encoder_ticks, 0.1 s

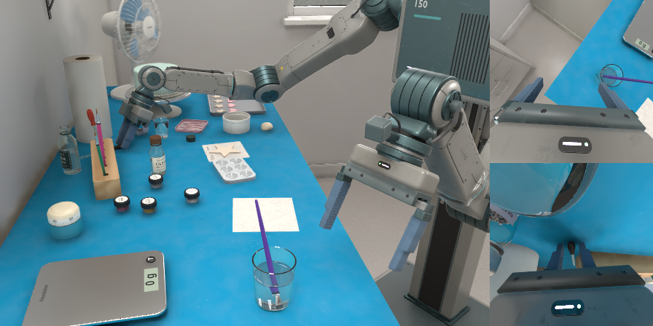R joints 34 41 61 44 -70 161, 707 -638 17, 53 -1 -85, 1 100 0, 30. L joints 44 0 93 0 -109 0, 731 240 177, 48 0 -88, 0 -100 0, 110. Torso joints 752. Camera 1172 546 542, -55 -71 -44, -79 61 0
2432,2516,2746,2546,1252,3878,30,2548,2050,3110,2050,813,2049,110,752

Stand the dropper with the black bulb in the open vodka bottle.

2433,2515,2743,2546,1251,3876,27,2548,2050,3110,2050,813,2049,110,752
